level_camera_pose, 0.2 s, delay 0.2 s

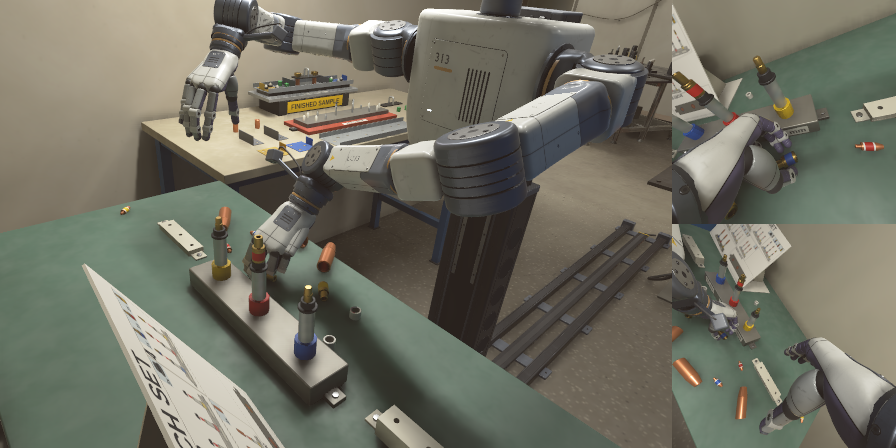R -208 271 868, 0 100 0, -32 0 -95, 96, tips 15 -12 123, 21 106 124, 4 106 125, -13 107 122, -28 104 102. L -99 479 692, -21 97 13, 51 0 86, 29, tips 15 -25 124, 24 -69 125, 6 -68 126, -10 -41 66, -22 -39 60. Base. Camera 502, 3 48 88, 100 -7 0
R448568467500600500468500405096t500500500i500500500m500500500r500500500l500500500 L475620423479597513551500586029t500500500i500500500m500500500r500500500l500500500 B500500500

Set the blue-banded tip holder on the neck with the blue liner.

L475621423479597513550500586029t501500500m500499500
